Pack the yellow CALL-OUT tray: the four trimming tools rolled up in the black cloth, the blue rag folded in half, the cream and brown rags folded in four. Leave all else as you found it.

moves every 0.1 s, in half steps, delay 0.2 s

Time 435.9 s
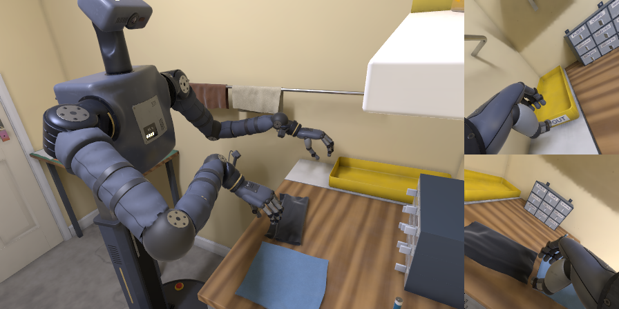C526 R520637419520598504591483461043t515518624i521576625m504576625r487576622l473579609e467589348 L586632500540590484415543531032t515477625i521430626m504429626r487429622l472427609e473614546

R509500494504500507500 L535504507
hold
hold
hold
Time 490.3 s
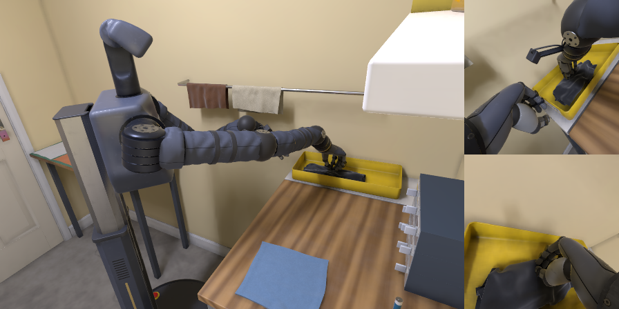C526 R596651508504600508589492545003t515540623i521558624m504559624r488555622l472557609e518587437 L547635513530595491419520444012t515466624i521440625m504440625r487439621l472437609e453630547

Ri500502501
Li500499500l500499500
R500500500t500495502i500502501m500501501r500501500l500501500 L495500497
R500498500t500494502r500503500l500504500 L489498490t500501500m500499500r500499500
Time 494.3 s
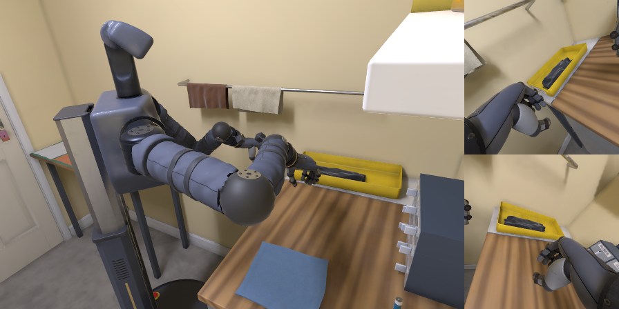C526 R549626446505598518587486548024t515527624i521566625m504567625r487567622l472569609e504570348 L524633494529596495414524454024t514472624i521434625m504434625r487434621l472431609e449636541

B500500505
B500500516
B500500531
R499498504 L499500504 B500500545
R500498506500500500500 B500500556
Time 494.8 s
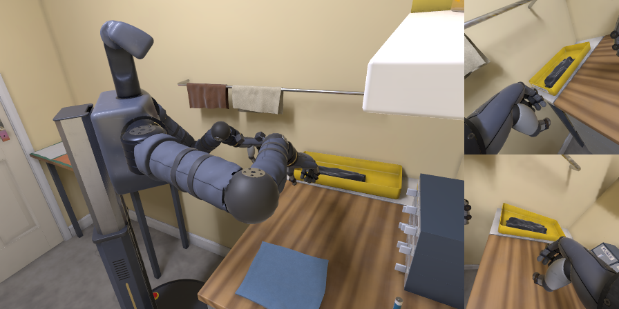C526 R549626450505598519585486550024t515527624i521566625m504567625r487567622l472569609e506570350 L522633497529596496416524451024t514472624i521434625m504434625r487434621l472431609e448636542

B500500564
L498500501 B500500570
B500500572
L498500501 B500500571
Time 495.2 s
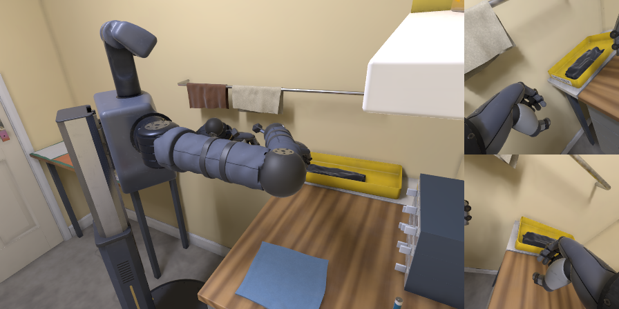C526 R548626475501598519575486565024t515527624i521566625m504567625r487567622l472569609e521570367 L513633517529596501426524437024t514472624i521434625m504434625r487434621l472431609e433636547

B500500567
B500500561
B500500551
B500500539
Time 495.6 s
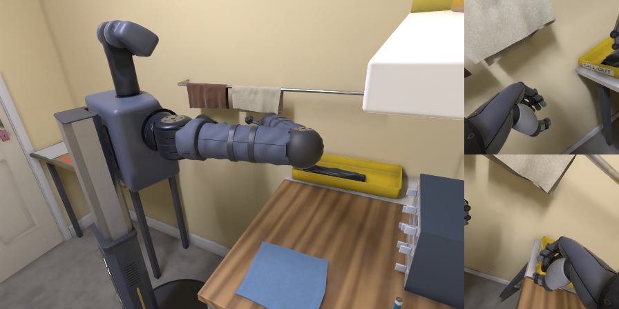C526 R540626504497598519560486579024t515527624i521566625m504567625r487567622l472569609e537570393 L497633537529596507441524423024t514472624i521434625m504434625r487434621l472431609e412636550

L501498498 B500500525
R501500496 B500500511
R503500495 L503500497
hold
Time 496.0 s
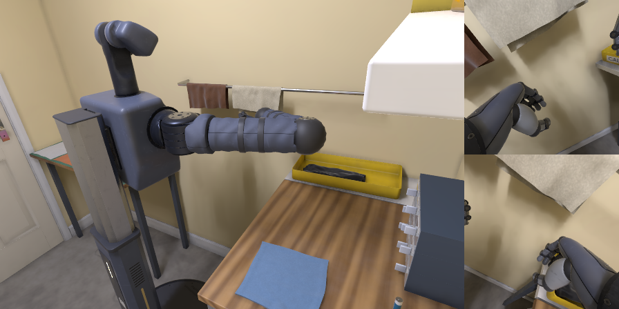C526 R533626517495598519551486585024t515527624i521566625m504567625r487567622l472569609e544570409 L487633546528596510449524417024t514472624i521434625m504434625r487434621l472431609e399636549

hold
hold
hold
R497474503t500499500r500501500 L502472499498500501500r500499500
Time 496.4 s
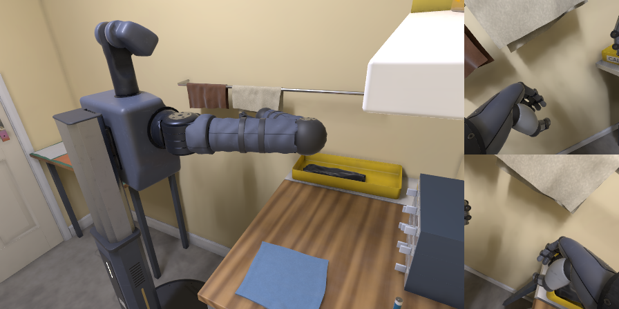C526 R534626517495598519551486585024t515527624i521566625m504567625r487567622l472569609e544570409 L488633545528596510449524417024t514472624i521434625m504434625r487434621l472431609e399636549

R495448503500502500500i500501500m500501500l501501500 L505444497497500503500t501501500i500499500m500499500l500499500
R493438506 L505432497r500499500
R493444506501502502500t500499500i500501500r500501500l500501500 L504436499497500503500t500502500i500499500m500499500r500499500l500499500
R493452506i500501500l500501500 L504446499t500501500m500499500l500499500e545468513
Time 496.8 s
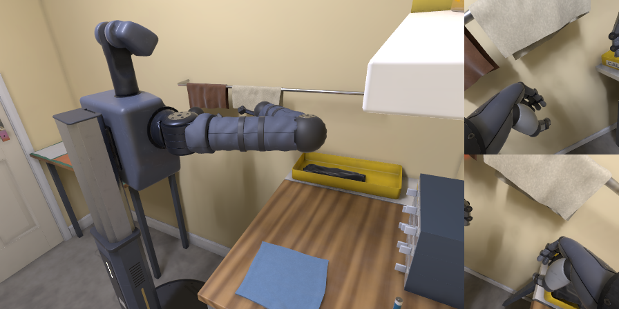C526 R533618517496598519552486584026t515527624i521567625m504567625r487568622l473569609e544568409 L489625545527596509449522417025t515473624i521433625m504433625r487433622l472431609e404634549

R495460505 L507456496499500502500e527422572
R497466505 L504462499499500502500e510376611
R500462506500502500500t500499500m500501500r500501500l500501500 L500460506497498503500t500501500i500499500r500499500l500499500e505368600
R498452507 L499448504495498503500e512380569
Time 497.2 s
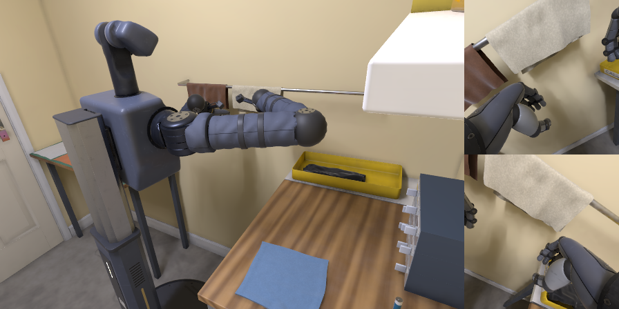C526 R532608518495598519553486584027t515526624i521568625m504568625r487568622l473570609e544565410 L490614544525596508449520417027t515474624i521433625m504432625r487432622l472430609e413624557

R498444507501502502500t500499500i500501500 L502438501i500499500m500499500l500499500e516390545
R502442506l500501500 L504434501497500503500e514402531
R502452506500502500500 L502446501497500505500e509428520
R499476504 L500472500e506464507
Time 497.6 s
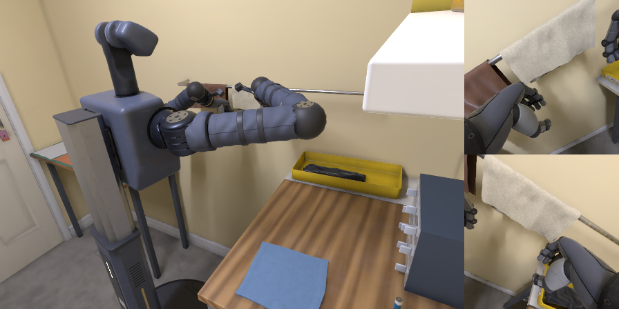C526 R532598520494598519554487583028t515525624i521568625m504569625r487569622l473571609e544561412 L490602545523597506449517416028t515475624i521432625m504432625r487431622l472429609e416597573

L500494500498500501500
R500500500
hold
hold
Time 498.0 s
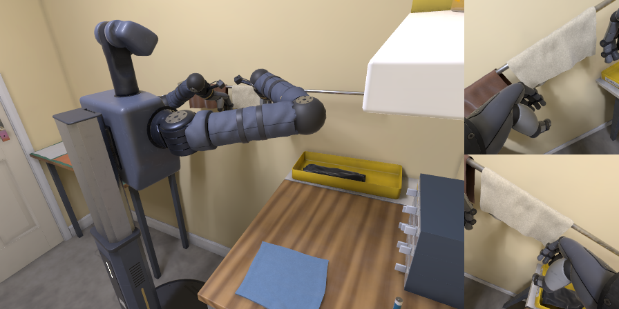C526 R532593521495598519554487583029t515525624i521569625m504569625r487569622l473572609e544558413 L490597545522598504449515415029t515475624i521431625m504431625r487431622l472429609e417587575

R502474501t500499500i500501500m500501500r500501500 L502472501t500501500i500499500r500499500l500499500e502468508
R503448505t500498500m500502500r500502500l500501500 L503444503499500502500t500502500m500499500r500498500e508436508
R502434508497498503500i500501500 L501432504497500503500i500499500l500499500e508428506
R502432508t500498500i500501500l500502500e497466519 L501430504495498503500t500502500i500498500m500498500l500498500e506426507
R504432509496498501500i500501500e500478508 L504428507e499418502
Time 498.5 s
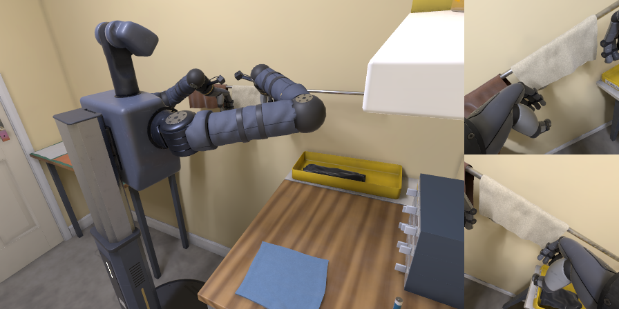C526 R532587521495598520554486583030t515524624i521570625m504570625r487570622l473572609e544556414 L491591545521598504449514415030t515476624i521431625m504431625r487430622l472428609e418581576

R507436511496498501500i500502500m500501500r500501500e496468524 L507426511497500503500r500499500e492410500
R507440513494496502500i500501500 L507430513497498505500t500501500m500499500e485412500
R508442514t500499500i500501500m500502500r500501500l500501500 L508434514497498503500t500501500i500499500m500499500r500498500l500499500e486416493
R508452516496498501500r500501500 L508444516497498503500m500499500e483428492
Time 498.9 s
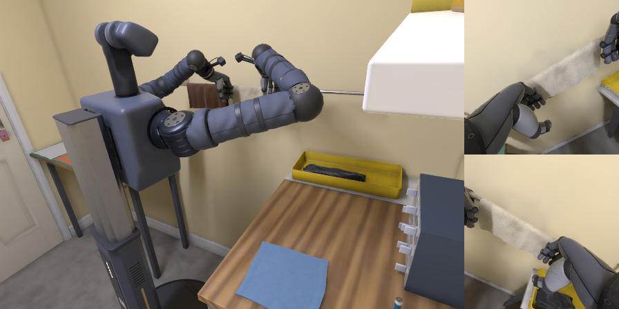C526 R533573523493598517553490584033t515523624i521571625m504571625r487571622l473574609e543550419 L492576547518598501450511414033t515477624i521429625m504429625r487429622l472426609e417563577

R509460520496498501500 L509450520497500503500e485442491
R516468529494498502500 L516460529495500503500e486456493
R523472540493498504500 L523470540493500504500e486462493
R530478550493498504500 L531476554493502504500e487462491
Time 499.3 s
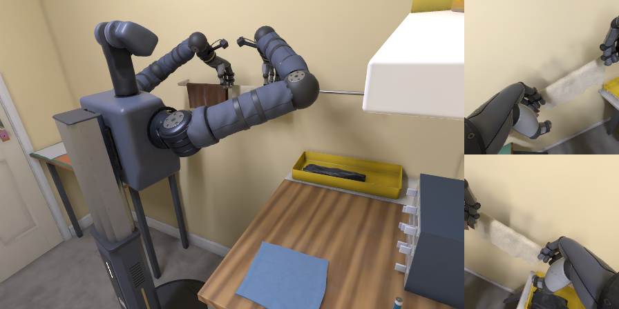C526 R535562527491599513551493586035t514522624i521572625m504573625r487573622l473574609e542544425 L493563550516599499450507413035t515478624i521428625m504428625r487427622l472426609e414547575

R533484554495500503500 L534482559493502504500e494472491
R520494536496500501500 L520490538
L507496511
hold
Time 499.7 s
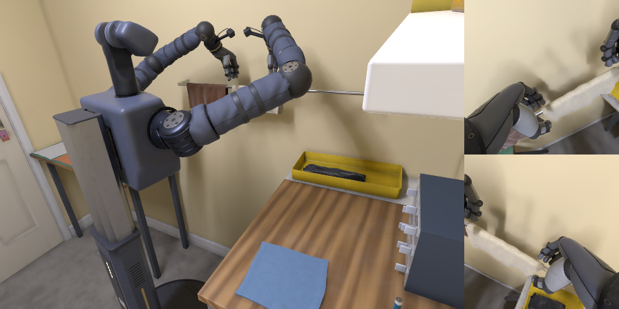C526 R541557536488599507550500586035t514522624i521572626m504573625r487573622l473575609e540540437 L499557561512599493450500414035t515478624i521428625m504428625r487427622l472426609e412539573

R498496494
hold
hold
R501502504
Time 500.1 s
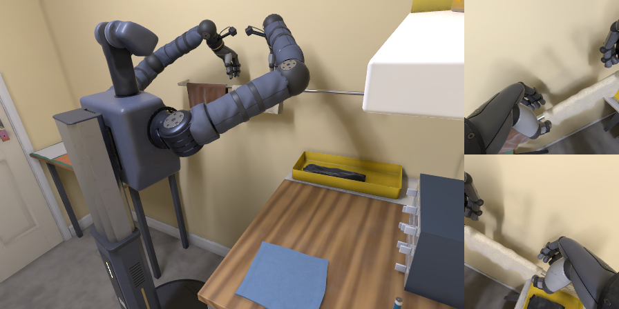C526 R542557538488599507550500586036t514522624i521572626m504573625r487573622l473575609e540540439 L500556562512599493449500414035t515478624i521428625m504428625r487427622l472426609e412539573

R501500504 L501502502
hold
hold
hold
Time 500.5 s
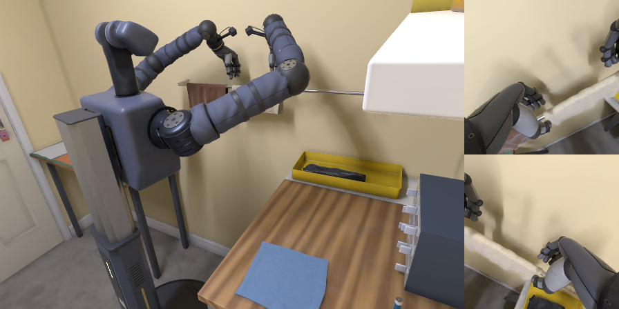C526 R542557538488599507550500586036t514522624i521572626m504573625r487573622l473575609e540540439 L500557563512599493450500414035t515478624i521428625m504428625r487427622l472426609e412539573

hold
R503508503m500499500r500499500 L503508505i500501500m500501500r500501500
R508518506t501501500i500499500m501500500l500499500 L506516509501500502500t500499500i500499500r500502500l500501500
R510522508499500498500m500499500 L507520511t501495500i500502500m500501500
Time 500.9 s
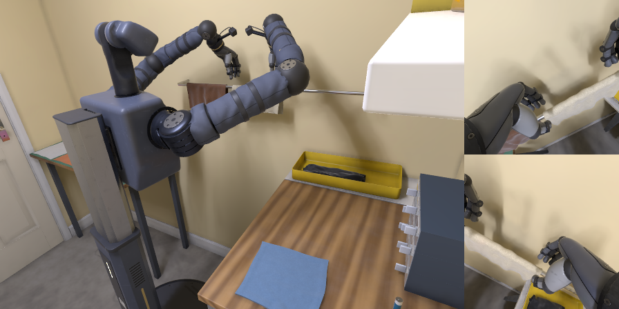C526 R542557538488599507550500586036t514522624i521572626m504573625r487573622l473575609e540540439 L501557563512599493450500414035t515478624i521428625m504428625r487427622l472426609e412539573

R511522510t501500500r500499500 L507520511501500502500t500498500i500503500m500502500r500502500l500502500
R508520508498500499500t500504500i500497500m500499500l500499500 L507522511502500501500t500497500i500502500
R506518507t499500500i500499500 L507522511502500501500t500501500i500501500
R503518505499500498500t500505499i500497499m500499499 L503522505
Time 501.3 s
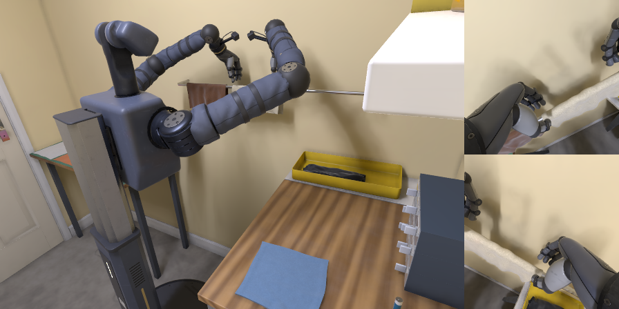C526 R544561540489599506550500586034t515522624i521571625m504572625r487572622l473574609e540542440 L502561565511599494450500414030t515475624i521430625m504430625r487429622l472427609e413541574

R501516502t500499500i500501500m500499500 L501526502
R500512500 L500526500
R499508498 L500522500
R499508498 L501512504
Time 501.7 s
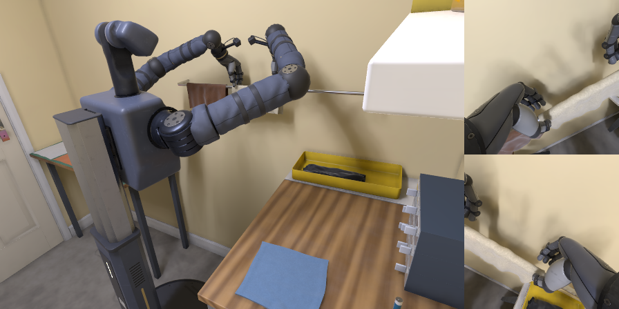C526 R545565541490599506550500586030t515525624i521569625m504571625r487571622l473573609e541543441 L503567566510599494449500414030t515476624i521431625m504430625r487430622l472428609e413544575

R500508500 L504504507
R500508500 L504500507
R500508500 L503500505
R500508500
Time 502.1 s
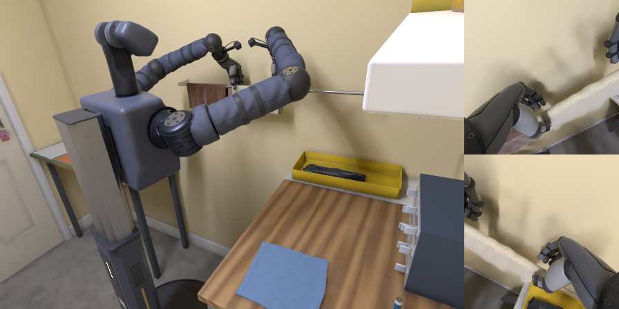C526 R545567541490599506550500586032t515524624i521570625m504570625r487571622l473573609e541544440 L503569567510599494450500414030t515476624i521431625m504430625r487430622l472428609e413546576

R500508500 L500500500
R500508500 L500504500
R500508500 L500506500t500499500
R500508500 L500506500
